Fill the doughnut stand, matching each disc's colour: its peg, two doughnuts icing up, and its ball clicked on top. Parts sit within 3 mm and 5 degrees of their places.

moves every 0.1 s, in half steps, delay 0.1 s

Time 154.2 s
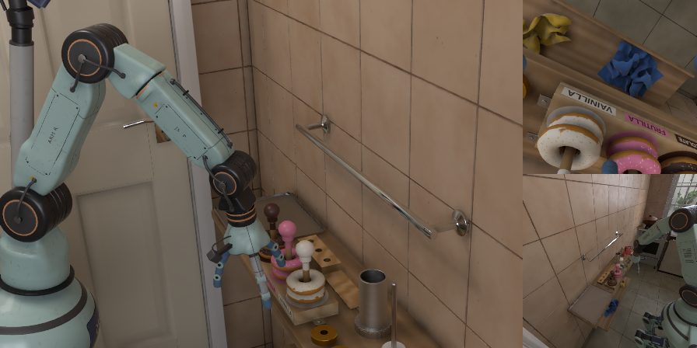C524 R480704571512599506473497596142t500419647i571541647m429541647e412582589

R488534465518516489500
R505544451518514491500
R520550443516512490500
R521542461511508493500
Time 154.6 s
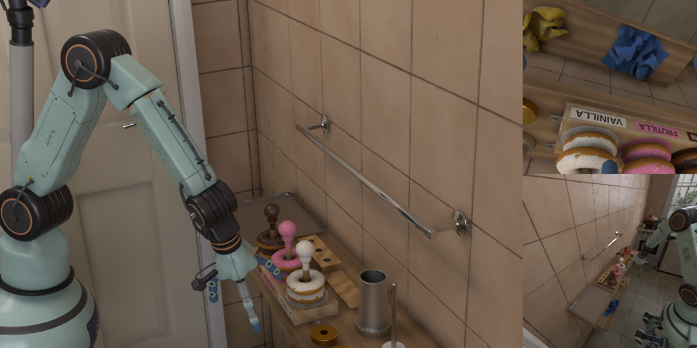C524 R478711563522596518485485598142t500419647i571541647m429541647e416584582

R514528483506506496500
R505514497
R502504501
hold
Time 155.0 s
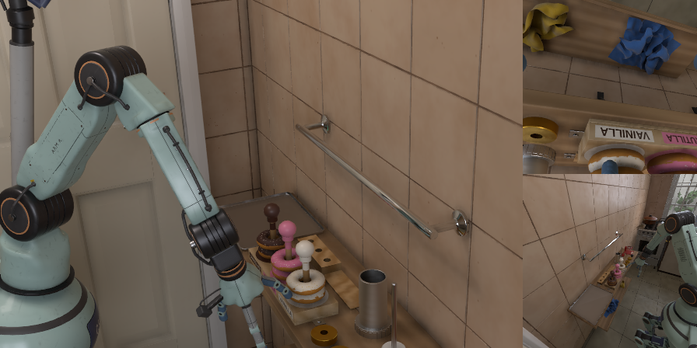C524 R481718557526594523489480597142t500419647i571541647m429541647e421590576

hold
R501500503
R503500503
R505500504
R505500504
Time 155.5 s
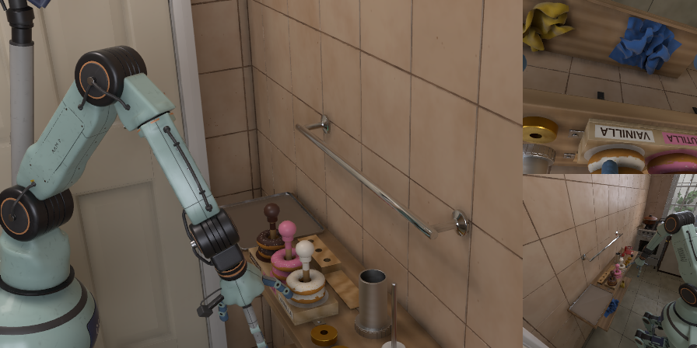C524 R481718558526594522489480597142t500419647i571541647m429541647e421590576

R503500503
R501498503
R501498503
hold
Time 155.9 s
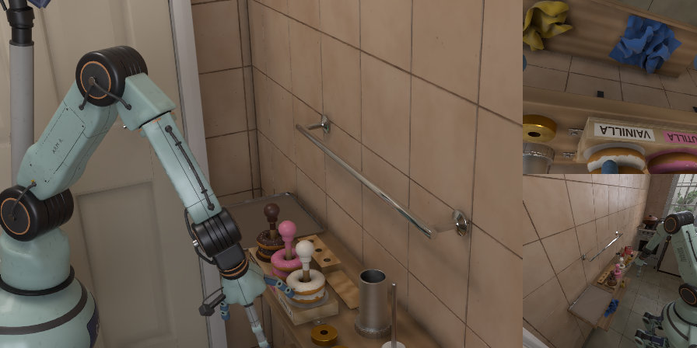C524 R482718559526594522489480597142t500419647i571541647m429541647e422590576

R502500501
hold
hold
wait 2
R502498501
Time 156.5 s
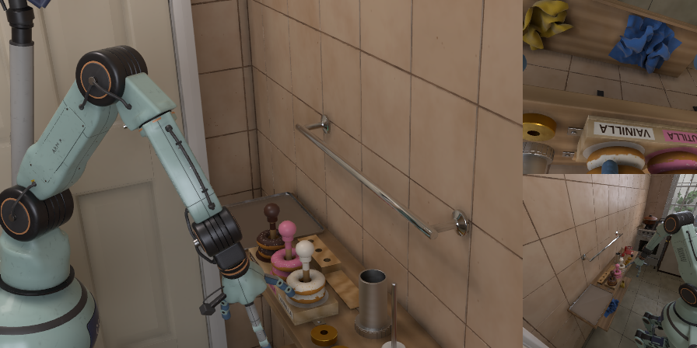C524 R482718559526594522489480597142t500419647i571541647m429541647e422590576

hold
R501500503
hold
hold
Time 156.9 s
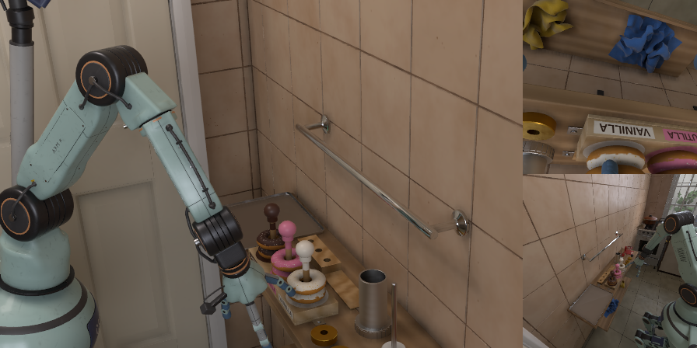C524 R483717559526594522489480597142t500419647i571541647m429541647e422590576

R502498501
hold
R500500500
hold
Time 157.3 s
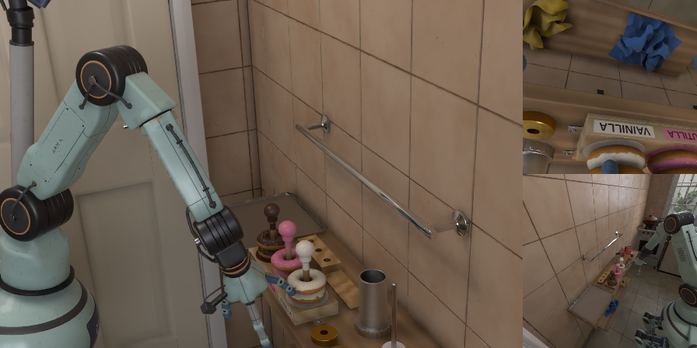C524 R483717559526594522489480597142t500419647i571541647m429541647e422590577

hold
hold
R498500499
R495500496
R492500491
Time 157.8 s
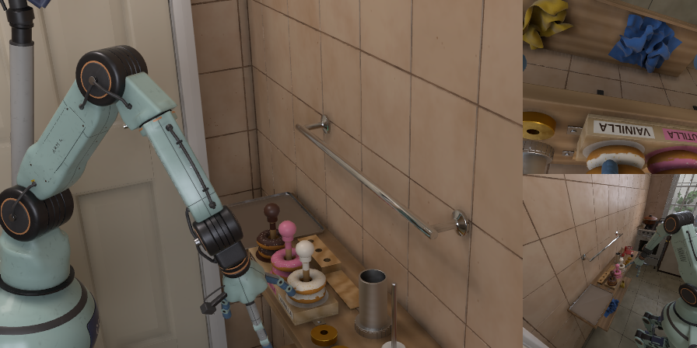C524 R483717559526594522489480597142t500419647i571541647m429541647e422590577

R489498488
R486496485
R482492484
R479482481
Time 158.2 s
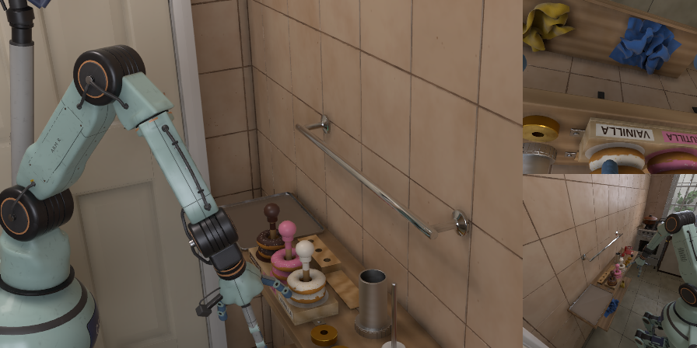C524 R480717557526594522489480597142t500419647i571541647m429541647e421589576

R478472478
R477460480
R481448481
R482440484
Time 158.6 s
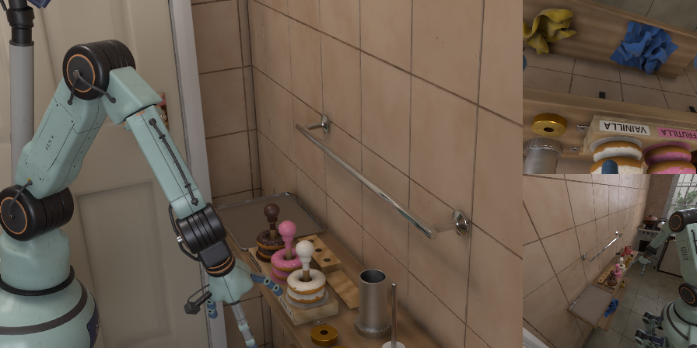C524 R476711552526594522489480597142t500419647i571541647m429541647e416586576

R486436485
R487434487
R490438491
R492446493
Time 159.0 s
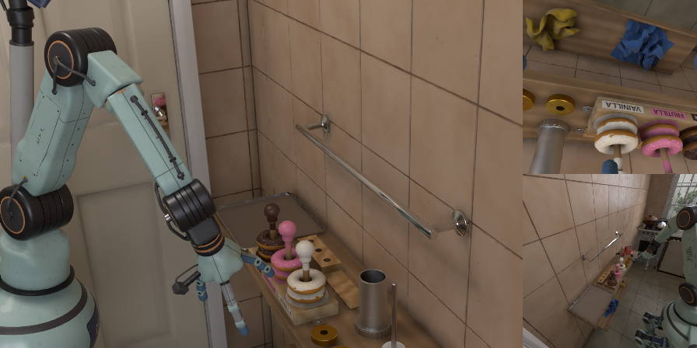C524 R472697549527594522489480597142t500419647i571541647m429541647e407580580

R494452494
R497466495
R499480497
R500490500
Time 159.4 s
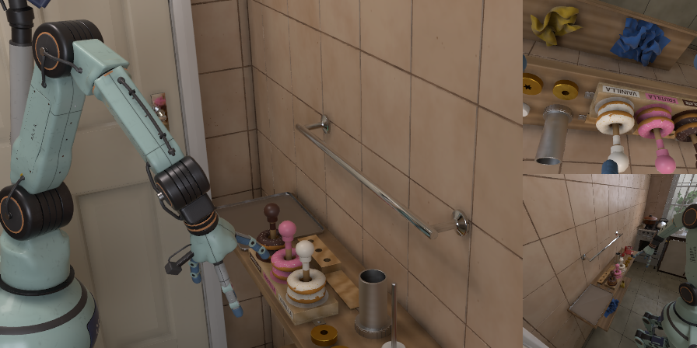C524 R471686548526594522489480597142t500419647i571541647m429541647e402577583

hold
hold
hold
hold
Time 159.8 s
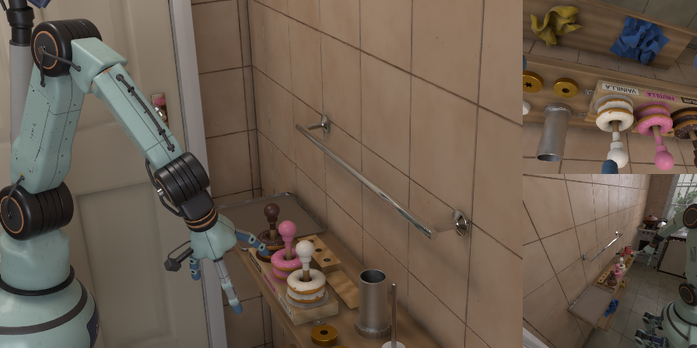C524 R471685548526594522488480597142t500419647i571541647m429541647e401577583

hold
hold
hold
hold
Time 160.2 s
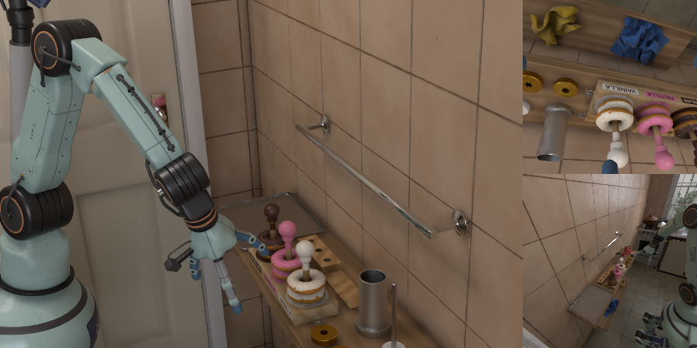C524 R471685548526594522488480597142t500419647i571541647m429541647e401577583

hold
hold
hold
hold
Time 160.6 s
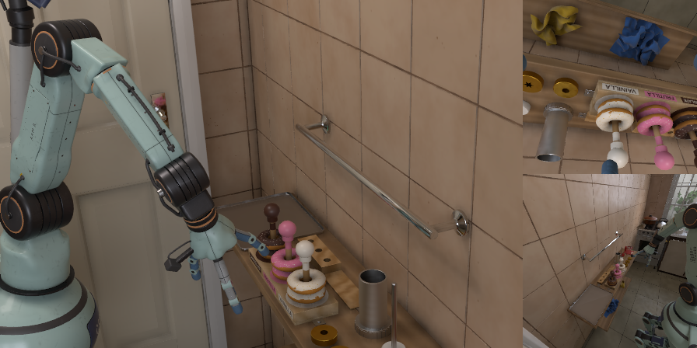C524 R471685548526594522488480597142t500419647i571541647m429541647e401577583

done
